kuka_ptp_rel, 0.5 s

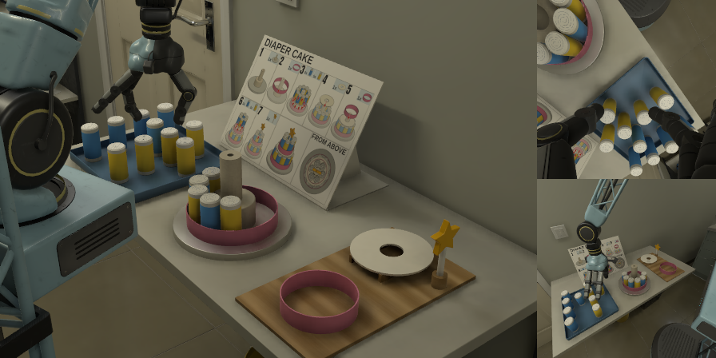R joints 0 36 29 112 -22 39 -77, 612 247 187, -4 4 -100, -48 87 5, 69, tips 0 -47 175, 30 125 157, 0 45 178, -30 124 157. Torso joints 595. Base. Camera -499 -827 839, 72 51 -47, 57 -82 0

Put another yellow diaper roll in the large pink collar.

PTP_REL {A1 -10.02, A2 6.23, A3 -5.81, A4 -7.20, A5 1.27, A6 -1.72, A7 16.54}
GRIP(70.3)
